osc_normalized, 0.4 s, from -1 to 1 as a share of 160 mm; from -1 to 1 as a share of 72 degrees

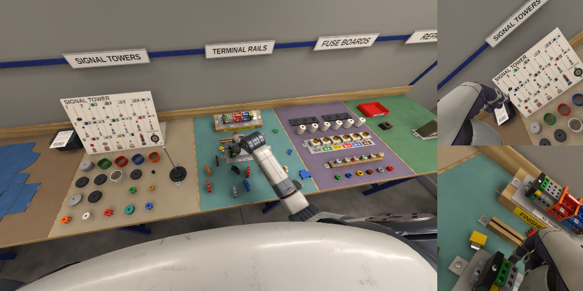R 538 -163 53, -2 7 -100, 100 3 -2, 29, tips 15 16 124, 15 76 125, 6 45 63, -10 43 56, -22 42 51. L 378 506 522, 0 0 -100, -100 0 0, 96, tips 15 12 123, 21 -106 124, 4 -106 125, -13 -107 122, -28 -104 102. Base. Head -9 54. Camera 122 -11 703, 58 -9 -81, -15 -99 0

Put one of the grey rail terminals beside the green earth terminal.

[0.003, -0.002, 0.000, 0.000, 0.000, 0.000, 0.27, -0.004, -0.105, 0.012, -0.008, 0.103, 0.013, 0.000, 0.000, 0.000, 0.000, 0.000, 0.000, 0.000, 0.000, 0.000, 0.000, 0.000, 0.000, 0.000, 0.000, 0.000, -1.00, 0.000, 0.000, 0.000, 0.000, 0.000, 0.000, 0.000, 0.000, 0.000, 0.000, 0.000, 0.000, 0.000, 0.000, 0.000, 0.000, 0.000, 0.000, 0.000, 0.000]
